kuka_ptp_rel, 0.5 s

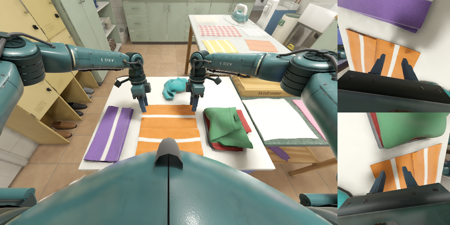R joints 87 21 -105 68 -74 85 -45, 499 -118 889, -28 2 -96, -96 -1 28, 46. L joints 95 20 -119 70 -59 74 -50, 496 115 886, -28 -10 -95, 96 -1 -28, 46. Torso joints 413. Base. Head 0 52. Camera 105 0 1334, 62 0 -78, 0 -100 0

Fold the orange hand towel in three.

R: PTP_REL {A1 -2.21, A2 -0.26, A3 0.61, A4 -3.66, A5 -5.24, A6 -9.76, A7 -2.49}
L: PTP_REL {A1 -1.52, A2 -2.50, A3 -1.63, A4 -4.07, A5 -5.35, A6 -8.78, A7 -0.66}
